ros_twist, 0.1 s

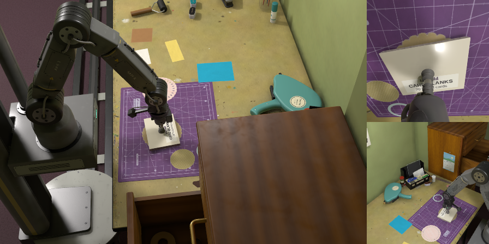R 419 -24 14, 0 0 -100, -15 99 0, 0. Base. Camera 452 -1055 1301, 3 64 -77, 99 -11 -5

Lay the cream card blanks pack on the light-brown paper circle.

twist: {linear: {x: 0.001, y: -0.001, z: 0.014}, angular: {x: 0.00, y: 0.00, z: 0.00}}
gripper: {position: 0.040}
cmd_vel: {linear: {x: 0.000, y: 0.000}, angular: {z: 0.00}}
